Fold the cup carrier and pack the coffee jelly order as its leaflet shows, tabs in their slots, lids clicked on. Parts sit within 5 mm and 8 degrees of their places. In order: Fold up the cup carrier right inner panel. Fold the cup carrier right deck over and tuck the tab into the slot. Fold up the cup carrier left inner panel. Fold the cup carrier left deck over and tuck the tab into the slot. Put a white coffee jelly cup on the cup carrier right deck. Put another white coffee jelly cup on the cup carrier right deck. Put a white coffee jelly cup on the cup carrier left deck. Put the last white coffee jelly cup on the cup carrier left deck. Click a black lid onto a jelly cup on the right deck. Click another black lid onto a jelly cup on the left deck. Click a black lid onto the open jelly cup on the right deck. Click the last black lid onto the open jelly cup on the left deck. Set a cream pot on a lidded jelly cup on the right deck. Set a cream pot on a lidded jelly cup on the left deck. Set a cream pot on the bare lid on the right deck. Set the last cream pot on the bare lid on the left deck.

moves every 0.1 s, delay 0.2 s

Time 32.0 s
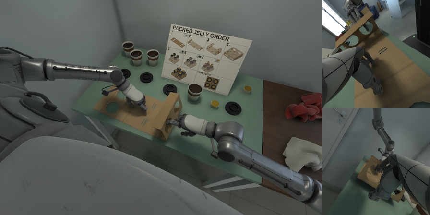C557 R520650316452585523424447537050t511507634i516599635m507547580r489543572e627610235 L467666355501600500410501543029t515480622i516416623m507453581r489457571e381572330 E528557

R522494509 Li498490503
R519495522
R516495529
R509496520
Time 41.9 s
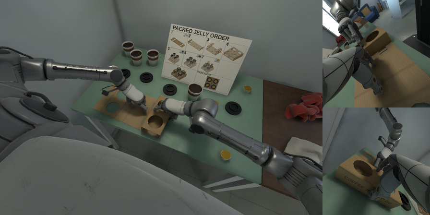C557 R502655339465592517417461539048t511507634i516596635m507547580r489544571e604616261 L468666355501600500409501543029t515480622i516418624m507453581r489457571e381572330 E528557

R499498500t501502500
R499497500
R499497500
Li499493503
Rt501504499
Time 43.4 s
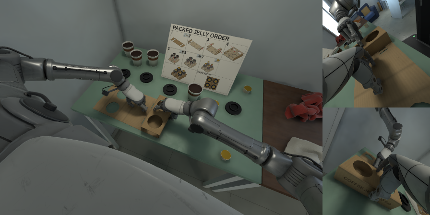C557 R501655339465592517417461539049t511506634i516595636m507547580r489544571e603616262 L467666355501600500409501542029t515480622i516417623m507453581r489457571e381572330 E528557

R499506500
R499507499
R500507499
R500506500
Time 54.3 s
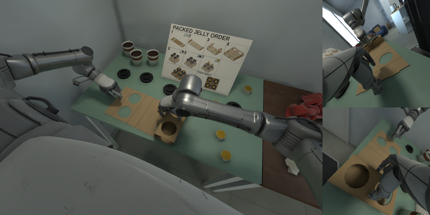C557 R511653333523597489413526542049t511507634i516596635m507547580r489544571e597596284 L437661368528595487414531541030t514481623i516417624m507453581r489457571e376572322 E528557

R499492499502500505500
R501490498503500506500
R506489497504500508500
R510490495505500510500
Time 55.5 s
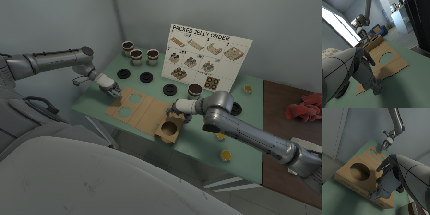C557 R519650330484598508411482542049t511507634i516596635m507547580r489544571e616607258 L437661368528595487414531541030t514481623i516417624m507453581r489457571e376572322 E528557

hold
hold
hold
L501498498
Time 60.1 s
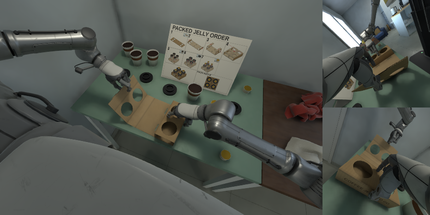C557 R518654329479597511413476544049t511506634i516596636m507547580r489544571e614611254 L454635362527595486415530543020t516471620i516417624m507453581r489457571e373555323 E528557

L477533511t499505501e506525503
L478532510t499506501
L480529509t499506501
Ri500499501 L488527505
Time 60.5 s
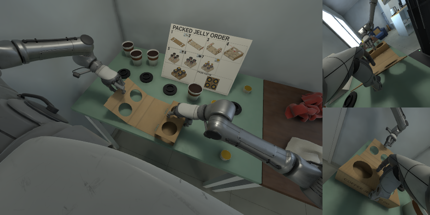C557 R519654329479597511413476544049t511506634i517596635m507547580r489544571e615611254 L442650367528595486415532543024t515475622i516417624m507453581r489457571e375566324 E528557

L495525502t499503500
L499515500
Ri500499500
hold
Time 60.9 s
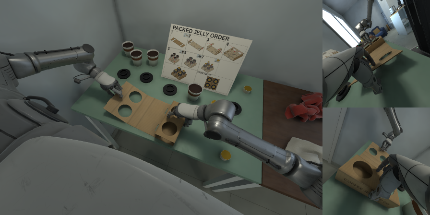C557 R519654329479597511413476544049t511506634i516595636m507547580r489544571e615611254 L438661369528595486415532543029t515480622i516417624m507453581r489457571e378574324 E528557

hold
hold
hold
L499500500
hold
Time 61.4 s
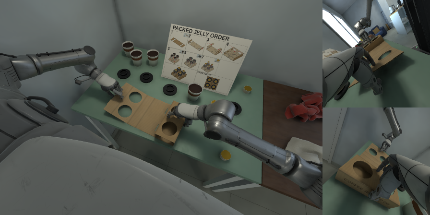C557 R518654329479597511413476544049t511506634i516595635m507547580r489544571e615611254 L438661369528595486415531543030t514481622i516417624m507453581r489457571e378574324 E528557

hold
hold
L503505499
L506509498
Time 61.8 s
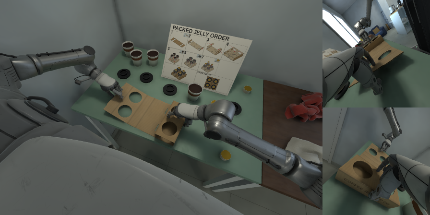C557 R518654329479597511413476544049t511506634i516595635m507547580r489544571e615612254 L438661370528595486415531543030t514481622i516417624m507453581r489457571e378574324 E528557

L509508496501500502500i500501500
L511504494503500505500
L511501493505500509500i500499500
L510499493507500513500e496479503
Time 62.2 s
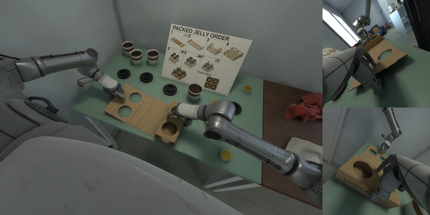C557 R519654329479597511413476544049t511506634i516595635m507547580r489544571e615611254 L440665369526596487415529543029t515481622i516418623m507453581r489457571e379576324 E528557

Ri501499501 L507498495510500519500
L506497496511500523500
L507498495511500522500
L508499495511501519500i499497502
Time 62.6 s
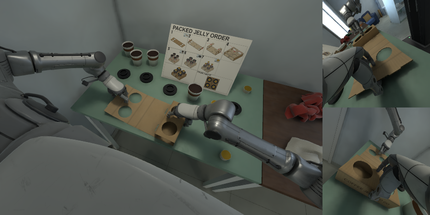C557 R519654329479597511413476544049t511506634i516595636m507547580r489544571e615611254 L443664367498600500411498545031t514483623i517420621m507453581r489457571e377565327 E528557

L510500494508501515500t501495499i499496503
L513500492505500510500i499493504
L518500490504500506500t501492498i498491504
L520500489t502491499i498489505
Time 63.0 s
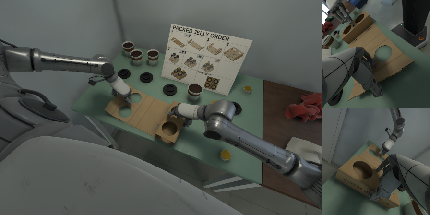C557 R519654329479597511413476544048t511506634i516595636m507547580r489544571e615611254 L445664366478597511413476544032t514486623i517424621m507453581r489457571e378562329 E528557

Ri500501500 L520501489500501500500t502490499i498487505
L521502489498501498500t502486498i498488503
L519503490497500494500t503484498i499490502
L517504491495500490500t502486499i499496501
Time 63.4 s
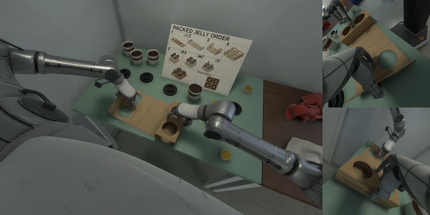C557 R519654329479597511413476544049t511506634i516595636m507547580r489544571e615611254 L453663362477597512414474544038t513489622i516416625m507453581r489457571e380565330 E528557

L514505492493501487500i501507499m500500498r500500499
L511506493492501486500t501487499i501510498m500500497r500500497
Ri501501500 L508508495493500487500t501489499m500500496
L505508497494500489500t501492500r500499497
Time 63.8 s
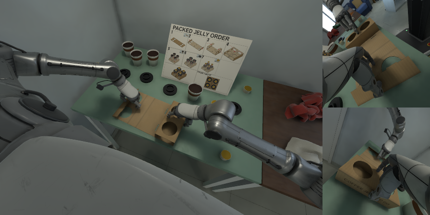C557 R519654329479597511413476544049t511506634i516595636m507547580r489544571e615611254 L458664360492600505411490545035t514485622i516416625m507453580r489457571e380567330 E528557

L502506498496500493500t500500501i500497500m500500503r500500503
L501505498r500500503
Ri501500500 L499501499501500503500m500500503
L497496500503500507500
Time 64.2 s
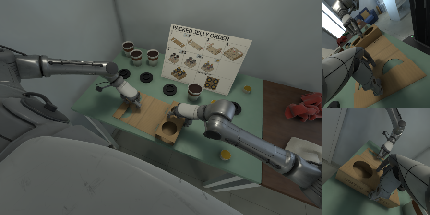C557 R519654330479597511413477544049t511506634i516596635m507547580r489544571e615612254 L460665359504600499411504545030t514482621i517419624m507453580r489457571e380570329 E528557

L493490502504500507500e500485504
L488487505503500506500
Ri500499501 L482486508502500504500t500501501
L479484510501500502500t500501501i500499500
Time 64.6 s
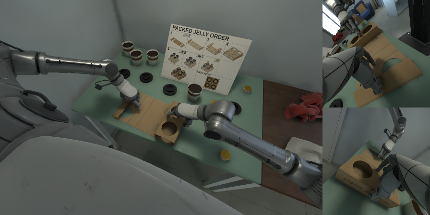C557 R518654329479597511413477544049t511506634i517596635m507547580r489544571e614612254 L457662360494600503411493545029t515480622i517418624m507453580r489456571e379566329 E528557

L480476509500500500500t499502502i499498501
L482468508498500498500t499503502i499497502
L481468506497500496500t499503502i500495504
L478474504497500495500i500498502
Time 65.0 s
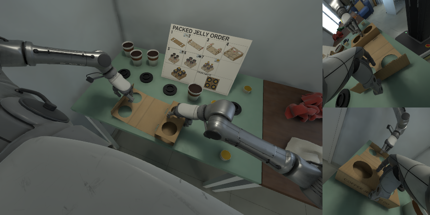C557 R518654329479597511413476544049t511506634i516595635m507547580r489544571e615612254 L449654364492600505411491545031t514482624i516417624m507453580r489456571e377558327 E528557

L471484500498500496500t499503503i500496504
L465492496498500497500t500502502i500500501
L467498495t499503503i500496504
L473503495t500501501i501500500
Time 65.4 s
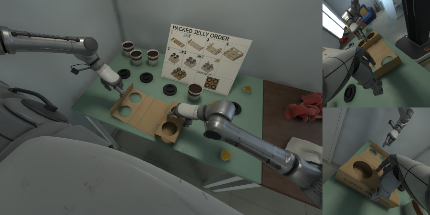C557 R518654329479597511413476544049t511506634i516595635m507547580r489544571e615612254 L436644365499600501411499545037t513486627i516412629m507453580r489456571e372545322 E528557

L479512494t499504504i500496504
L484520495500500501500t499502501i500500501
L490523496t499504504i500496504
L495523498t500501501i500500501
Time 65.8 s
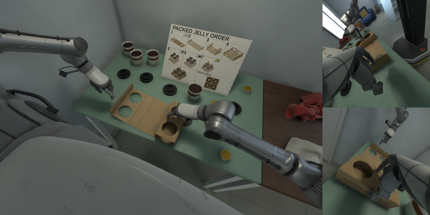C557 R519654329479597511413476544049t511506634i516595635m507547580r489544571e615612254 L427648363500600501411499545041t513488630i516409632m507453580r489456571e371543320 E528557

L500521498500500501500t499504503i500496503
L501519499e503514505
L501511499
hold
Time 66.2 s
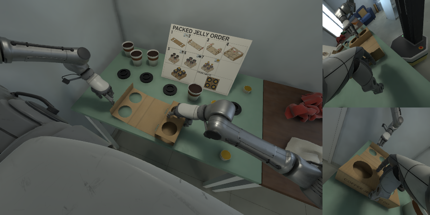C557 R519654329479597511413476544049t511506634i516595635m507547580r489544571e615611254 L425658362499600500411499545046t512492633i516406635m507453580r489456571e371550320 E528557

hold
hold
L502506499
L505512498
L507509496
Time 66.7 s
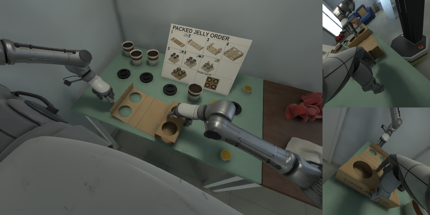C557 R519654329479597511413476544049t511506634i516595635m507547580r489544571e615611254 L426660362498600501411498545049t511493634i516405635m507453580r489456571e372552321 E528557

L508502495
L507496496
Ri500501500 L507491496
L508481495501500501500i500494499
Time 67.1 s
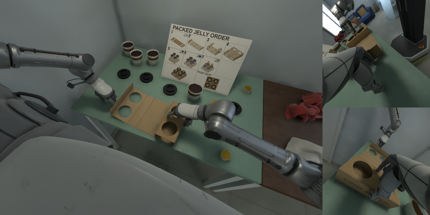C557 R519654329479597511413476544049t511506634i516595635m507547580r489544571e615611254 L428663361498600501411498545046t511493634i516409636m507453580r489456571e372554322 E528557

L511473494501500502500i500492499
L515468491502500504500i500491499
L520467489503500506500i500490499
L528470485503500506500i500489499
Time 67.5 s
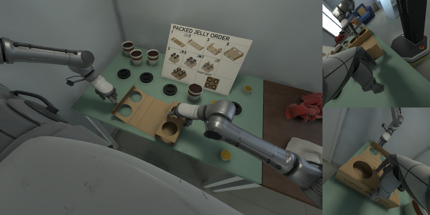C557 R519654329479597511413476544049t511506634i516595635m507547580r489544571e615611254 L432654359496600502411496545046t511493634i517410636m507453580r489456571e372545321 E528557

L535474481503500506500i500489499
L540484479502500505500i499487499
L541497478502500503500i499487499
Ri500500501 L537512480
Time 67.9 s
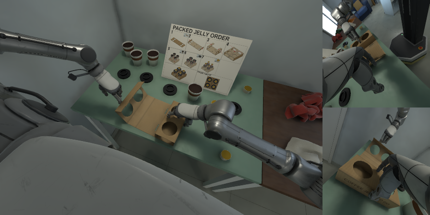C557 R519654329479597511413477544049t511506634i516595635m507547580r489544571e615611254 L441643354488599506412486545046t511493634i517409635m507453580r489456571e372539321 E528557

L531523483498500497500
L521526488493500488500i500499500
L512525492490500479500i501500500
L507521494487500473500i501502500
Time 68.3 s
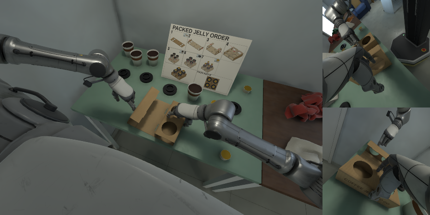C557 R518654329479597511413476544049t511506634i516595636m507547580r489544571e615611254 L458648346489599505412488546052t511493634i515398635m507453580r489456571e374553325 E528557

L506516496485500470500i501502500
L508509496486500472500i500502500
L511505495488500476500
L513501493492500484500i500499500
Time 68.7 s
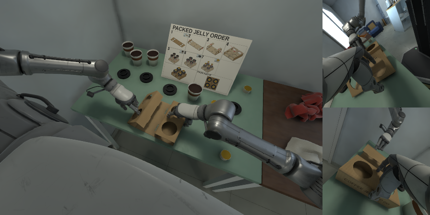C557 R518654329479597511413476544049t511506634i516595636m507547580r489544571e615611254 L463656343529595485416533543049t511493634i516403635m507453580r489456571e373569321 E528557

L515498492495500491500
L517498491i500494499e505508503
Ri501501499 L518499490499500499500i500492499
L516500491i499491499
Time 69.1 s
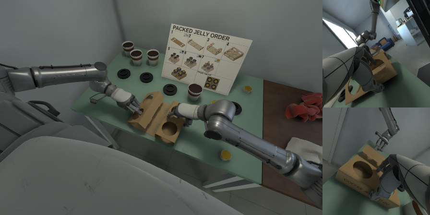C557 R519654329479597511413476544048t511506634i516595636m507547580r489544571e615611254 L469656340548584476425554538046t511493634i517409636m507453580r489456571e375578319 E528557

L513501492i499491499
Ri501501500 L508501495i499491499
L502499498
Ri500501501 L490494504501501501500
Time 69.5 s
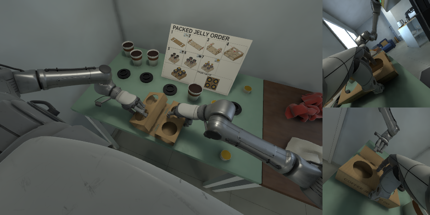C557 R519654329479597511413477544049t511506634i516596635m507547580r489544571e615611254 L475657337549584475425555538048t511493634i516405635m507453580r489456571e376580319 E528557

Ri500500501 L480490509501501502500
L472488513i500498500e493482499
L468488515i500500501
L466489516i500502501e492492492
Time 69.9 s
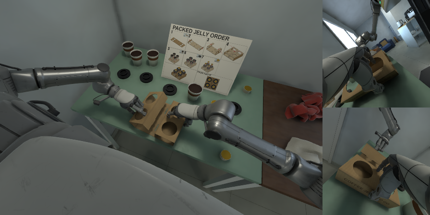C557 R518654329479597511413477544049t511506634i516596635m507547580r489544571e615611254 L469654340548585476425553539051t511493634i516400635m507453580r489456571e374575319 E528557

L466491515i500503501e492500488
Ri500500501 L468492514i500503500e494503489
L475493515500500501500i501503500
L487494518
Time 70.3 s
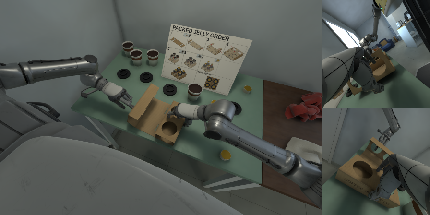C557 R518654329479597511413476544049t511506634i516596635m507547580r489544571e615611254 L456650346548585476425553539050t511493634i516401636m507453580r489456571e371573315 E528557

L499494523
L507495528i500501500
L511495529
Ri501500500 L508497519
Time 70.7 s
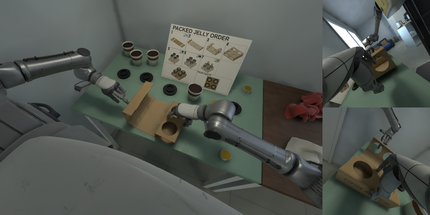C557 R519654329479597511413476544049t511506634i516595636m507547580r489544571e615611254 L450647356547585476425553539049t511493634i517404636m507453580r489456571e373576318 E528557

hold
L500499499
hold
hold
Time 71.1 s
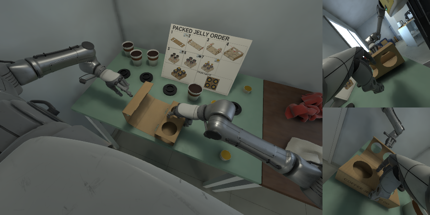C557 R518654329479597511413476544049t511506634i516595635m507547580r489544571e615611254 L453646363547585476424553539049t511493634i516405636m507453580r489456571e376578320 E528557

hold
L504498498499500498500
L509498495498500496500
L515499491498500496500
L520500489498500497500e503506501
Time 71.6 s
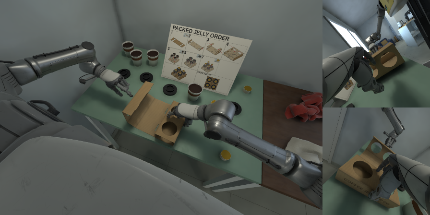C557 R519654329479597511413476544049t511506634i516595635m507547580r489544571e615612254 L453646363548584476425554538049t511493634i516405636m507453580r489456571e376579320 E528557

L526502486499500497500e504508501
L530506484499500497500e506513500
L528514485499500497500e509519500
L523519487499500497500e511522500
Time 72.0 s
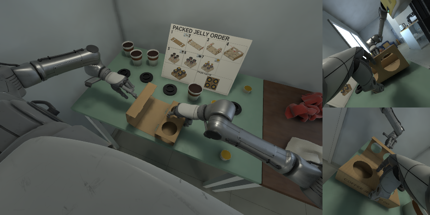C557 R519654329479597511413476544049t511506634i516595635m507547580r489544571e615611254 L464646357553581473428559537048t511493634i516405636m507453580r489456571e378583320 E528557

L520516489e509518499
L519510489e507511501
L519503490502500503500
L518498491503499505500
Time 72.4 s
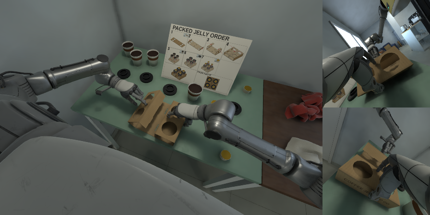C557 R518654329479597511413476544049t511506634i516595635m507547580r489544571e615611254 L473653353555578471430562536049t511493634i516404635m507453580r489456571e381590320 E528557

Ri500500501 L515497492504499507500
L512498493504500507500
L510499494504500507500
Ri500501500 L509499495504500508500i500501500
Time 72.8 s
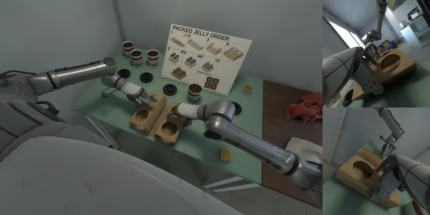C557 R519654329479597511413476544049t511506634i516595636m507547580r489544571e615611254 L480653349549584475425555538052t511497633i516405635m507453580r489456571e381587322 E528557

L507499495505500509500t501489501i500507500m500500499r500500499
L506500496505500509500t501482501i501514500m500500496r500500497
Lt501475500i501520499
L501499498501500502500t501478499i501514499m500500497r500500497
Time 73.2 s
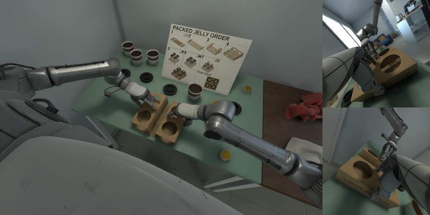C557 R519654329479597511413476544049t511506634i516595636m507547580r489544571e615611254 L483654347538591481419542541052t511498633i516407635m507453580r489456571e382582325 E528557

Ri500501500 Lt500485499i500506499m500500497r500500497
L501500498t500491499i500499499m500500497r500500497
Lt500495500i500496500m500500497r500500497
Lt500497500i500494500m500500497r500499497
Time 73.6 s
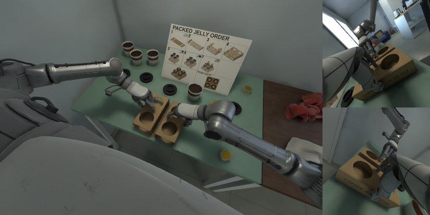C557 R518654329479597511413476544049t511506634i516595636m507547580r489544571e615611254 L483654347535592483418539542037t512489634i517419635m507453576r489456567e381581326 E528557

Lt500499500i500494500m500500497
Lt499500500i500495500m500500499r500499499
Li500496500m500500501r500500501
Lt499500500i500497500m500500503r500500502
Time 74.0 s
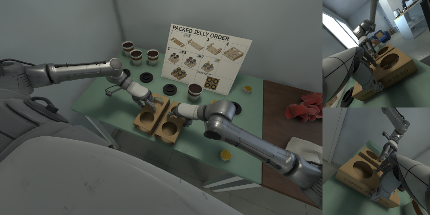C557 R518654329479597511413476544049t511506634i516596635m507547580r489544571e615611254 L483654347535592483418539542041t512490634i517414635m507453572r489456563e382581326 E528557

Lm500500503r500500503
Ri501500500 Li500498500m500500503r500500503
Lm500500503r500501503
L501501499i500498500
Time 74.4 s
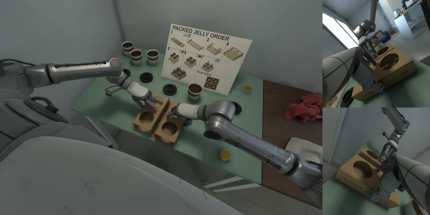C557 R518654329479597511413476544049t511506634i516596635m507547580r489544571e615611254 L483654347535592482418539542045t512492634i517410635m507453574r489455566e381581326 E528557

L502502499t499500500m500500502
Lr500500501
Lm500500501
Lr500500501
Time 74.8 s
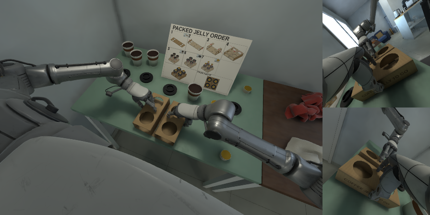C557 R518654329479597511413477544049t511506634i516596635m507547580r489544571e615611254 L484654347535592482418539542045t512493634i517409635m507453577r489456568e382582326 E528557

L500500499i500499500m500500501
Lr500500501
L502500498
L503500498
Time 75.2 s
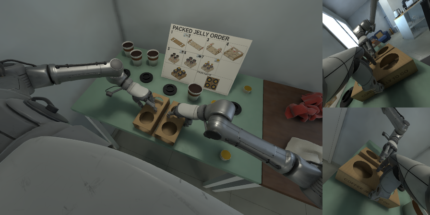C557 R518654329479597511413477544049t511506634i516596635m507547580r489544571e615612254 L484654347535592482418539542046t511493634i517408635m507453578r489456569e382582326 E528557

L503500498e502499503
Lt500497500i500501500
Ri500500501 Lt500494500i500503500m500500499r500500499
Lt501493500i500504500m500500497r500500497
